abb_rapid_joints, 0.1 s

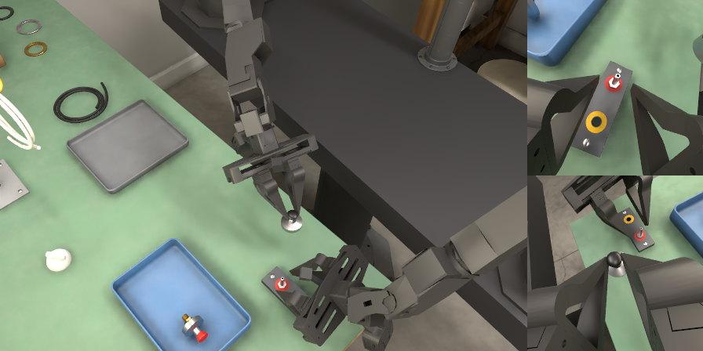R joints 60 44 65 28 31 140, 350 135 93, 12 69 -71, 99 -16 1, 16. L joints 21 21 127 92 34 48, 409 214 28, 23 -69 -69, -95 -31 0, 39. Camera 626 416 706, -37 -47 -80, -79 61 1
T_ROB_R: MoveAbsJ [60.2,43.8,65.0,27.6,31.2,140.2], vmax, fine, tool0;
T_ROB_R: g_MoveTo 16.4;
T_ROB_L: MoveAbsJ [21.0,20.5,126.6,91.5,34.2,48.0], vmax, fine, tool0;
T_ROB_L: g_MoveTo 39.1;

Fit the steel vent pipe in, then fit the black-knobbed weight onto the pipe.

T_ROB_R: MoveAbsJ [60.1,44.4,64.2,27.6,31.3,140.3], vmax, fine, tool0;
T_ROB_R: g_MoveTo 6.4;
T_ROB_L: MoveAbsJ [21.0,16.6,127.5,88.1,34.0,52.9], vmax, fine, tool0;
T_ROB_L: g_MoveTo 50.1;
